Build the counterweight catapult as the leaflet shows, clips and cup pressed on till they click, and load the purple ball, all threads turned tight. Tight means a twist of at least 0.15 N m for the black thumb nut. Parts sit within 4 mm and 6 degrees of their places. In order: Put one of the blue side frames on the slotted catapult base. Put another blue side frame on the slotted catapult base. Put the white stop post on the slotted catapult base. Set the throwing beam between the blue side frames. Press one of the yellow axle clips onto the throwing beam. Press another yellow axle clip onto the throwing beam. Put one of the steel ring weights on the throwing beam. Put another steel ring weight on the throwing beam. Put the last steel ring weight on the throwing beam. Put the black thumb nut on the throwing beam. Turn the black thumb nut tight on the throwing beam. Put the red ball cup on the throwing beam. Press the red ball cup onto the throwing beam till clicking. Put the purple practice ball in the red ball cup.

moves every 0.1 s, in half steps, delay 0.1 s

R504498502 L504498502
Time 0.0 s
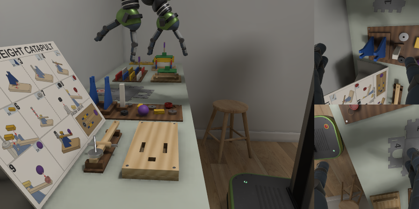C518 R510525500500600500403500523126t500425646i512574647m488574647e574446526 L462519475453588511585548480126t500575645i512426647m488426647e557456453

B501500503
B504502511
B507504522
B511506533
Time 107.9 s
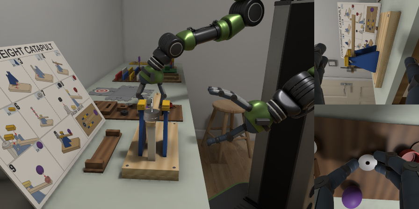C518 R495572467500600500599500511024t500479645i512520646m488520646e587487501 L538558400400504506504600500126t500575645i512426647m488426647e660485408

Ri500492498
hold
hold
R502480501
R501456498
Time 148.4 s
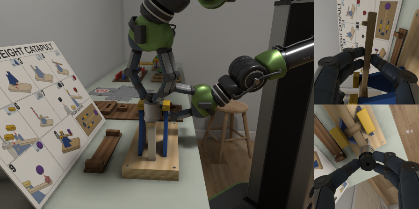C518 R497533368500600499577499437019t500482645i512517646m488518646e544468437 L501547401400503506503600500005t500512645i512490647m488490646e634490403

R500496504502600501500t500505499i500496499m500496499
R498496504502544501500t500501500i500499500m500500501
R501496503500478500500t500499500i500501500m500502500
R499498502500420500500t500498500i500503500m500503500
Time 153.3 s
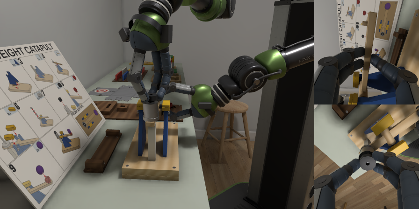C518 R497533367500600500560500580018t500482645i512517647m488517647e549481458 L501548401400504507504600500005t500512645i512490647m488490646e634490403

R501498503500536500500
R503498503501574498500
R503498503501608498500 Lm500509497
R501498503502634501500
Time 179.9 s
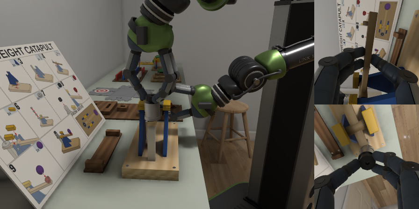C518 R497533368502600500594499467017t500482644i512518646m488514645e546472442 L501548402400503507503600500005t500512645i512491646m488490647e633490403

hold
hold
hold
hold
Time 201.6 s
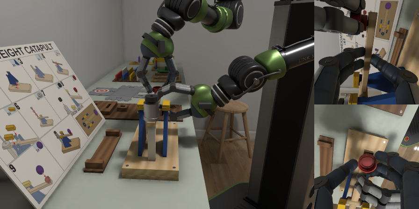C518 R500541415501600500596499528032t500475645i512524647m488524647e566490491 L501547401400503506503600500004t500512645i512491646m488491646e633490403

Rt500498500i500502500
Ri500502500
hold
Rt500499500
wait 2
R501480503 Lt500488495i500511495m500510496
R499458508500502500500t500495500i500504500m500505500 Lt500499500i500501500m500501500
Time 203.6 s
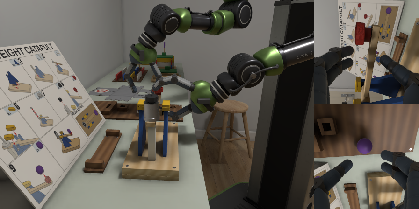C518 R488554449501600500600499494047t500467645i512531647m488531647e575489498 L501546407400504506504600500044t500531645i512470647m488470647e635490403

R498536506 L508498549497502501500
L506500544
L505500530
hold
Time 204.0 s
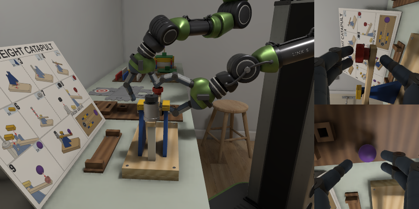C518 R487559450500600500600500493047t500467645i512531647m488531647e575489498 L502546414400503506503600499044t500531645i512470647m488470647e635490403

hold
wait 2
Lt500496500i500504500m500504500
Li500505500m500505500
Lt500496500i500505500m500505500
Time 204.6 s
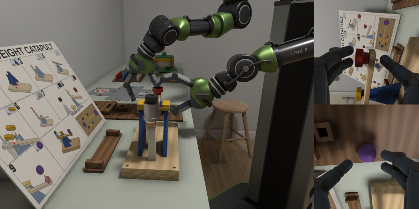C518 R487559450500600500600500493047t500467645i512531647m488531647e575489498 L502546415400503507503600499041t500529645i512472647m488471647e635490403

Lt500496500i500505500m500505500
Lt500496500i500505500m500505500
Lt500496500i500505500m500505500
Lt500496500i500499500m500500499
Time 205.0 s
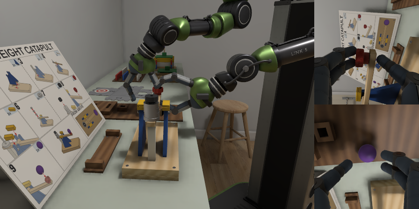C518 R487559450500600500600500493047t500467645i512531647m488531647e575489498 L502546415400503507503600499031t500525645i512477647m488477647e635490403

Lt500501500i500501500m500501500
Lt500490496i500510497m500510497
Lt500474488i500524491m500523492
Lt500461476i500534484m500534484
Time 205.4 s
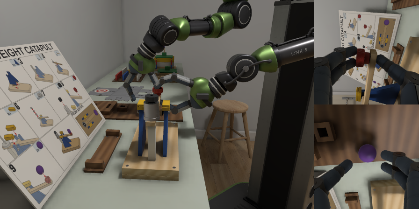C518 R487559450500600500600500493047t500467645i512531647m488531647e575489498 L502546415400503507503600499026t500522644i512479646m488478646e635490403

Lt500458473i500535482m500536482
L502498501m500537481
L502496501500500500500t500461475i500532483m500538480
Lt500462476
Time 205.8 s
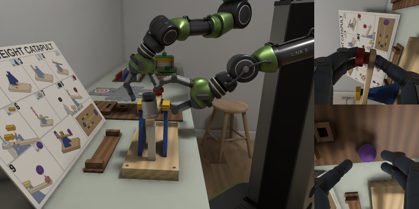C518 R487559450500600500600500493047t500467645i512531647m488531647e575489498 L502546415400503507503600500021t500519642i512483645m488478646e635490403

hold
hold
hold
R502500501
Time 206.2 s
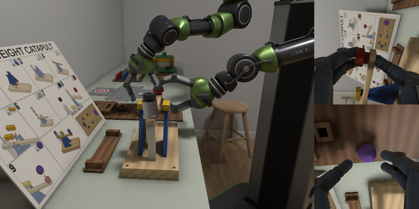C518 R487559450500600500600500493047t500467645i512531647m488531647e575489498 L502546415400503507503600501021t500519642i512483645m488478646e635490403

hold
hold
hold
hold
hold
Lm500538479
hold
hold
hold
hold
hold
Lt500462477m500539479
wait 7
Lm500539478
hold
hold
hold
hold
hold
hold
Lt500463478
hold
hold
Li500531484
hold
hold
hold
hold
hold
Lm500539477
hold
hold
R503512499
R503528499 L502500501t500467482i500528486m500535481
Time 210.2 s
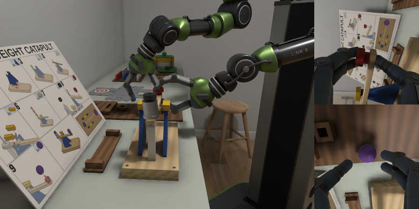C518 R487559450500600500600500493047t500467645i512531647m488531647e575489498 L502546415400503507503600501021t500519643i512483645m488479646e635490403

R503542499498502499500 Lt500471487i500524490m500531485
R502548501 Lt500480493i500516494m500523491
R502544501 Lt500493498i500506499m500508498
R504538502500500500500 Lt500499499i500499500m500499500
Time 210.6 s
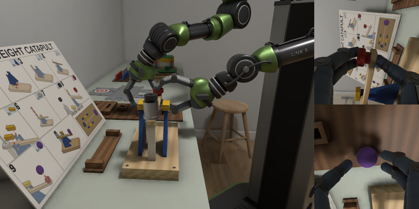C518 R488566449500600500600500493047t500467645i512531647m488531647e573489497 L502546415400503507503600500023t500522644i512483646m488479646e635490403

Lt500500499i500498500m500497500
R502512501 Lt500501499i500497500m500496500
Lt500502499i500497499m500496500
Rt500504500i500496500m500496500 Lt500506501i500492500m500495500
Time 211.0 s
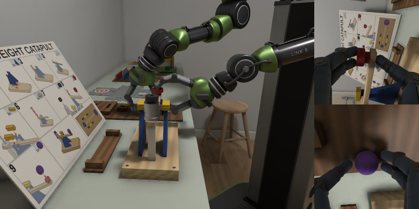C518 R488570449500600500600500493047t500467645i512531647m488531647e573489496 L502546415400503507503600500030t500523643i512478646m488475646e635490403

Ri500495500m500495500 Li500491500
R502498501t500504500i500495500m500495500 Lt500504502
Rt500504500i500495500m500495500 Lt500502501i500498500
Rt500504500i500496500m500496500 Lt500502501
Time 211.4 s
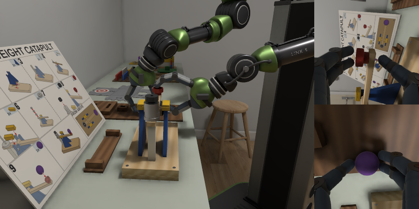C518 R488570449500600500600500493037t500472645i512526647m488526647e573489496 L502546415400503507503600500041t500529645i512470646m488472646e635490403

Rt500501500i500499500m500499500
Rt500503499i500497499m500497499
Rt500506498i500495498m500495498
Rt500508498i500494498m500494498 L504498500
L520498498
Ri500494499m500494499 L540498497
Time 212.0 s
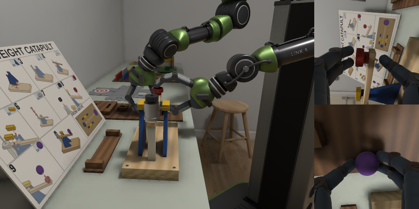C518 R488570449500600500600500493032t500474645i512524646m488524646e573489496 L502546415400503507503600500042t500530645i512471646m488471646e636490403

Rt500507499 L567498496
Rm500494499 L589498494
L605498492
L610498492
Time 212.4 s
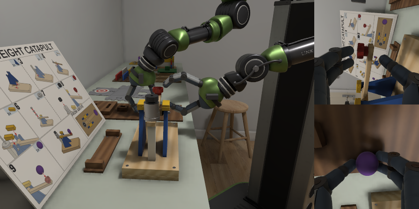C518 R488570449500600500600500493031t500475645i512523646m488523646e573489496 L512546414400504507504600500042t500530645i512471646m488471646e647489402

Rt500508498i500494499m500493499 L607498493
L598500493
L580500495
L561498495
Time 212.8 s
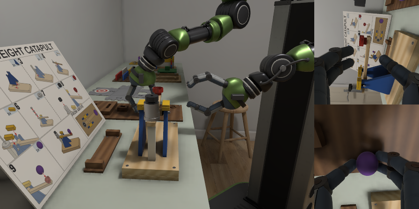C518 R488570449500600500600500493030t500476645i512523646m488523647e573489496 L529546413400504507504600500042t500530645i512471646m488471646e661485400

L536498498
L518498499
hold
Rt500506498m500494498
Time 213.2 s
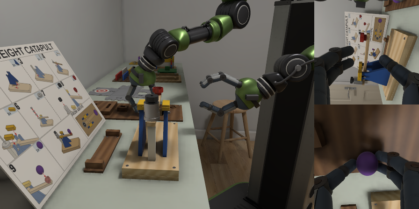C518 R488570449500600500600500493029t500476645i512522646m488523647e573489496 L535546413400503507503600500042t500530645i512471646m488471646e664484399

Ri500495499
hold
Rt500507498
Ri500494498
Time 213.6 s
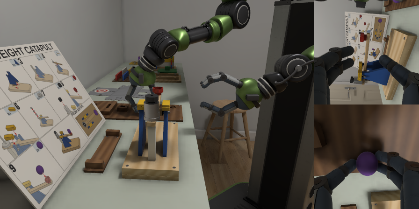C518 R488570449500600500600500493029t500476645i512522646m488522646e573489496 L535546413400503507503600500042t500530645i512471646m488471646e664484399

R500486500
R500466500
R501434498
R503404497
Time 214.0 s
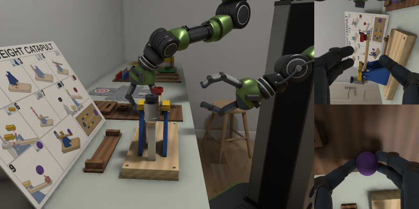C518 R488567449500600500600500493029t500476645i512522646m488522646e574489497 L535546412400503507503600500042t500530645i512471646m488471646e664484399

R510382482
R519374460
R526376433
R533382412
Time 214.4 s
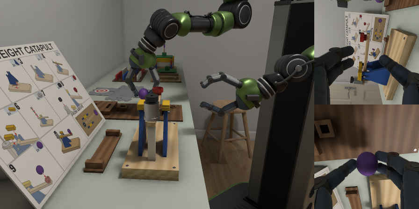C518 R489549446500600500600500493029t500476645i512522646m488522646e574489498 L535546413400503507503600500042t500530645i512471646m488471646e664484399

R538392399
R542402390
R542426385
R541458387
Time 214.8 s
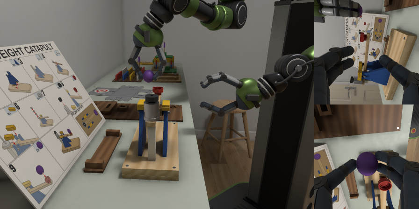C518 R495533430500600500600500493029t500476645i512522646m488522646e567490492 L535546412400503507503600500042t500530645i512471646m488471646e664484399

R535492406
R524518438
R513526469
hold
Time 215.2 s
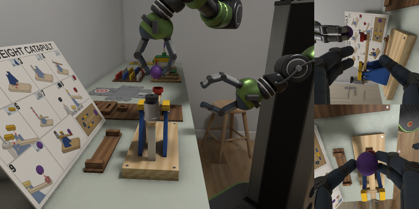C518 R500531416500600500600500493029t500476645i512522646m488522646e563489486 L535546412400503507503600500042t500530645i512471646m488471646e664484399

R503510497
hold
hold
hold
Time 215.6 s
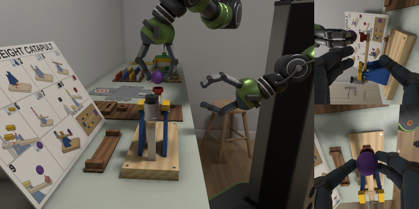C518 R500533415500600500600500493029t500476645i512522646m488522646e563489486 L535546412400503507503600500042t500530645i512471646m488471646e664484399

R501504503
R498508504
R500512504
R500514504
R501514503
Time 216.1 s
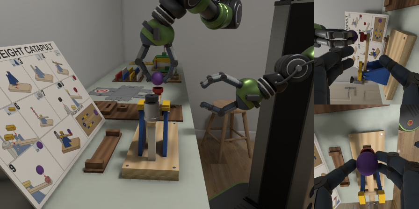C518 R500534415500600500600500493029t500476645i512522646m488522646e564489486 L535546412400503507503600500042t500530645i512471646m488471646e664484399

R501512503
hold
R501504503
hold
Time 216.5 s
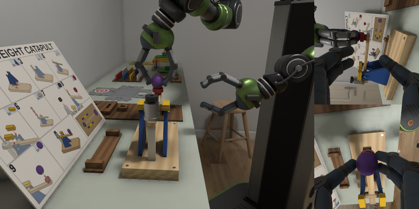C518 R500536415500600500600500493029t500476645i512522646m488522646e564489487 L535546412400503507503600500042t500530645i512471646m488471646e664484399

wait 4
Rt500504499i500497499m500497499
Rt500499500i500499500m500499500
Rt500498500i500501500m500501500
Rt500497500i500503500m500503500
Rt500497500i500504500m500504500
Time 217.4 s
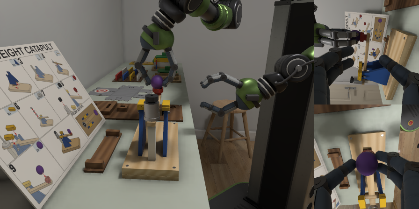C518 R500536416500600500600500493033t500474645i512523646m488523646e564489487 L535546412400503507503600500042t500530645i512471646m488471646e664484399

Rt500494500i500507500m500507500
Rt500496500i500506500m500506500
Ri500505500
Rt500499500
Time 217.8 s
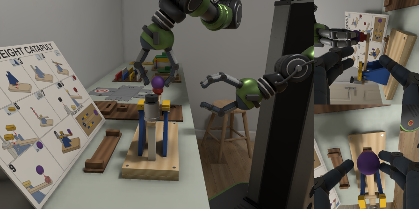C518 R500536416500600500600500493044t500469645i512530646m488530647e564489487 L535546412400503507503600500042t500530645i512471646m488471646e664484399

Rm500501500
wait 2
R502480501
R501456503
R502426510
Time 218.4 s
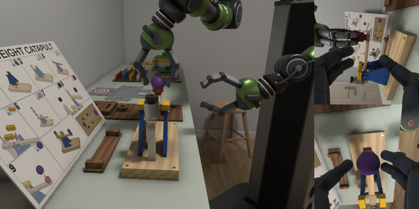C518 R500535416500600500600500493046t500468645i512531646m488531647e564489487 L535546412400503507503600500042t500530645i512471646m488471646e664484399

R504408521
R507412544
R511426561
R510448565
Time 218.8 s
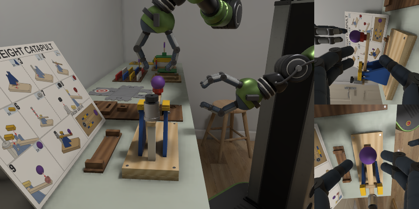C518 R501522419500600499600500493046t500468645i512531646m488531647e565489488 L535546412400503507503600500042t500530645i512471646m488471646e664484399

R508466553
R505480535
hold
hold
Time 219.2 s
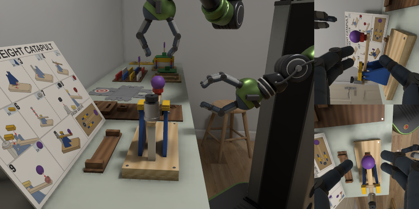C518 R502517427500600500600500493046t500468645i512531646m488531647e567490492 L535546413400503507503600500042t500530645i512471646m488471646e664484399

hold
hold
hold
hold
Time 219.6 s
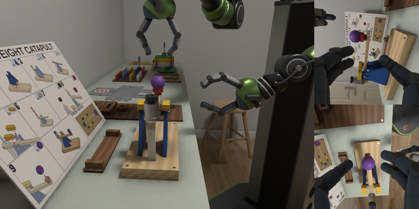C518 R502517427500600500600500493046t500468645i512531646m488531647e567490492 L535546412400503507503600500042t500530645i512471646m488471646e664484399

hold
hold
hold
hold
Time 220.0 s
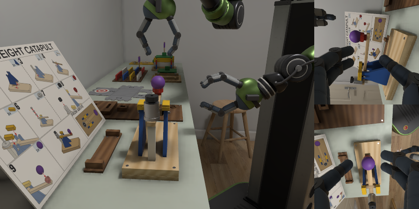C518 R502517427500600500600500493046t500468645i512531646m488531647e567490492 L535546412400503507503600500042t500530645i512471646m488471646e664484399

hold
hold
hold
hold
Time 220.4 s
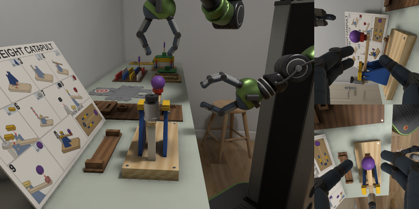C518 R502517427500600500600500493046t500468645i512531646m488531647e567490492 L535546412400503507503600500042t500530645i512471646m488471646e664484399

done
